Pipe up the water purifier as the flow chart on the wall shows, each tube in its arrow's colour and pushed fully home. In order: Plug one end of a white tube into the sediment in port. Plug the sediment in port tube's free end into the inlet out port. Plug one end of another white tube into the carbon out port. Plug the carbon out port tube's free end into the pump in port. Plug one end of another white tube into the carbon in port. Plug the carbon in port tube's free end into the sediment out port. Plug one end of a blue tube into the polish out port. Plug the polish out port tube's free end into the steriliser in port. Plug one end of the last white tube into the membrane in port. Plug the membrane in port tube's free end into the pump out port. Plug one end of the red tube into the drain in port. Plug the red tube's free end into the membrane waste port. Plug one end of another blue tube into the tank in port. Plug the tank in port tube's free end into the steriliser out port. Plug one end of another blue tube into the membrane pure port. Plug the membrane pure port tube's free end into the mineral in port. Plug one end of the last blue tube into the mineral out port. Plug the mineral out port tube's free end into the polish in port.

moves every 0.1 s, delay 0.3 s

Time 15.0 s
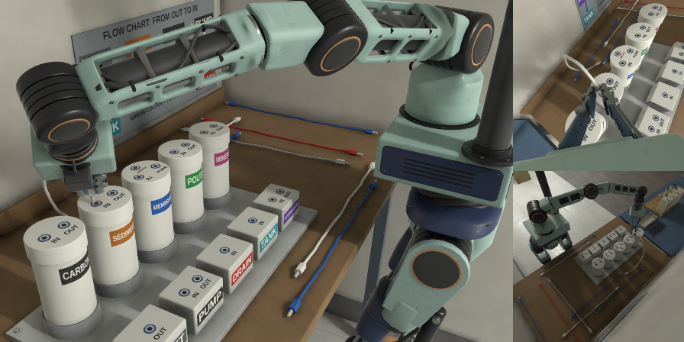C529 R437602423482574565596500527014e524543423

hold
hold
hold
hold
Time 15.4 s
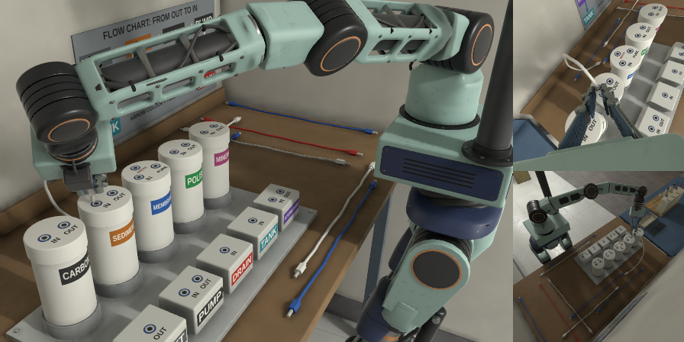C529 R437602423482574565596500527014e524543423

hold
hold
hold
R501500500500500501500
